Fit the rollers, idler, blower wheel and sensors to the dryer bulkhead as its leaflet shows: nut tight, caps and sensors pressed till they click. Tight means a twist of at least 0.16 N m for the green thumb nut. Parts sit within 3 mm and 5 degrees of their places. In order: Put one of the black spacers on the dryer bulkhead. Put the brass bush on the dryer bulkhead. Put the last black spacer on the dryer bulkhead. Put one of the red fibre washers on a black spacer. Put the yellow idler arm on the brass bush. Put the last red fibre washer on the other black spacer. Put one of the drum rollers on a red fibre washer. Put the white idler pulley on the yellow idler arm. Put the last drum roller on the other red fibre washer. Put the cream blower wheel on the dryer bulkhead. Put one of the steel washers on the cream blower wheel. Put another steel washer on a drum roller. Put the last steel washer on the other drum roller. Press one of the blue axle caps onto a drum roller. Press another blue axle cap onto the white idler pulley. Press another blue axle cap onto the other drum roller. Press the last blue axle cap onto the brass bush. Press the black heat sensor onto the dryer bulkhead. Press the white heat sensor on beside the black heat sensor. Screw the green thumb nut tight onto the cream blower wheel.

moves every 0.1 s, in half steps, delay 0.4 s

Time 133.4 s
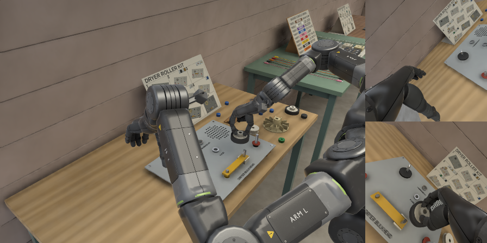C531 R551659489501600500411501545019t515530624i524563625m507565625r490543556l478541551e633596530 L478617406500600500558500418096t515512623i521394624m504394625r487393622l472396602e515608323

R440498408499484501500e417502438
R442498406499484501500 Le500496500
R442498409500484503500
R450506418500488500500e435510434
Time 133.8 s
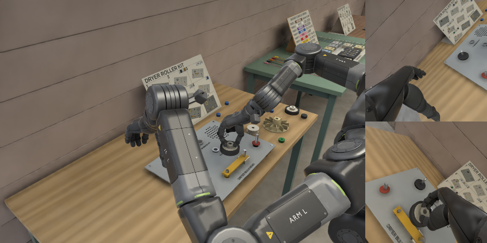C531 R539659470500600500406500535019t515530624i524563625m507565625r490543556l478541551e614597521 L478617406500600500558500418096t515512623i521394624m504394625r487393622l472396602e515609323

R457504434501492501500
R472512455
R487518474499498501500
R496512490
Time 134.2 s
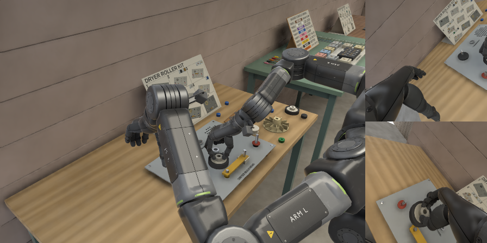C531 R527660452500600500403501524019t515530624i524563625m507565625r490543556l478541551e599598509 L478618406500600500558500418096t515512623i521394624m504394625r487393622l472396602e515608323

hold
hold
hold
hold
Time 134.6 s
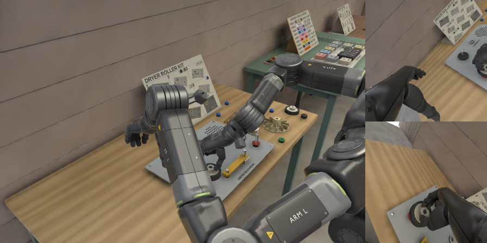C531 R520662442500600500402500521019t515530624i524563625m507565625r490543556l478541551e591600500 L478617406500600500558500418096t515512623i521394624m504394625r487393622l472396602e515608323

hold
hold
Rt501516496m499489496
hold
hold
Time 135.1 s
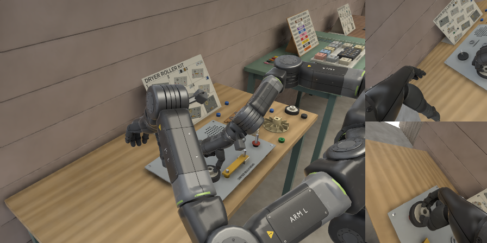C531 R520663441500600500402500521019t515530624i524563625m507565625r490543556l478541551e591601500 L478617406500600500558500418096t515512623i521394624m504394625r487393622l472396602e515608323

hold
hold
R503500500501500501500
R503504500
R503508500
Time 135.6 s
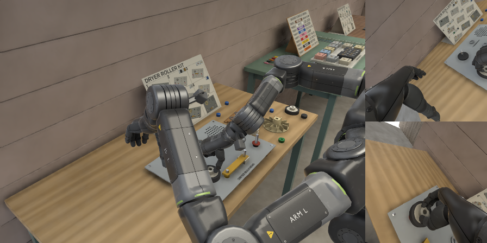C531 R520663441500600499402500521019t515529625i524562625m506564625r490543556l478541551e591601500 L478617406500600500558500418096t515512623i521394624m504394625r487393622l472396602e515608323

R503510500
R503510500
R503510500
hold
